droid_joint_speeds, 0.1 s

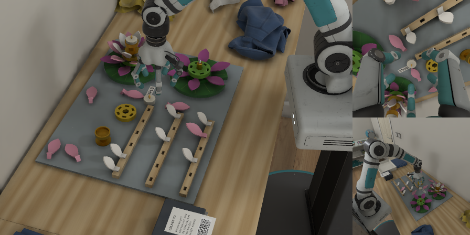R joints 6 24 108 1 49 2, 560 -51 123, -1 1 -100, 99 -15 -1, 82, tips 0 -50 146, 47 -15 146, 29 40 146, -29 39 147, -47 -15 147. Torso joints 622. Base. Camera 488 1230 1246, 0 -71 -71, -100 -3 3

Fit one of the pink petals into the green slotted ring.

[-0.40, 0.44, -0.69, 0.00, 0.30, 0.57, 0.48, 0.000, 0.000, 0.000, 0.000, 0.000, 0.000, 0.000, 0.000, 0.000, 0.000, 0.000, 0.000, 0.000, 0.000, 0.000, 0.000, 0.000, 0.000, 0.00]
